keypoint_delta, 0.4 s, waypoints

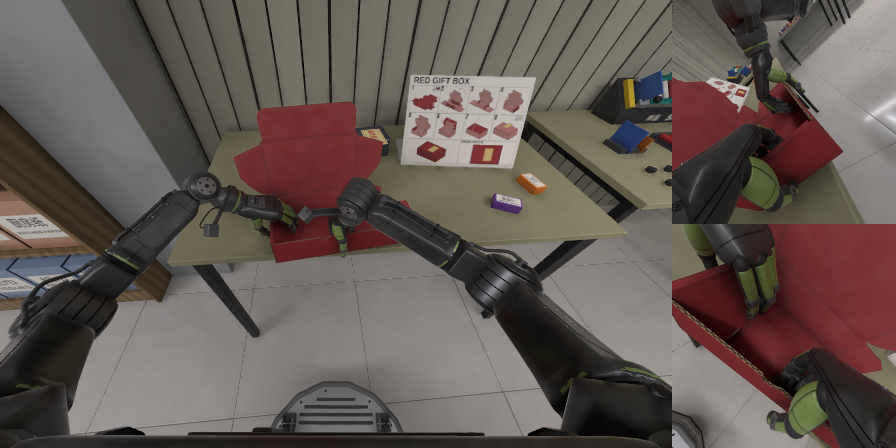R 9 532 392, 5 97 -24, -27 24 93, 38, tips 15 15 124, 21 66 124, 4 70 124, -12 68 121, -27 71 109. L -160 522 429, 14 98 11, -97 16 -16, 49, tips 15 -23 123, 21 -87 125, 4 -86 125, -13 -84 121, -27 -86 110. Base. Head 0 49. Camera 1332, 0 75 66, 100 0 0

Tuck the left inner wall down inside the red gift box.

R502512501502497492501501500t501502500i500506502m500504502r500501500l500500500 L511505501477493499460512497t500496500i500504500m500503500r500501500l500498500 B500500500 E501500
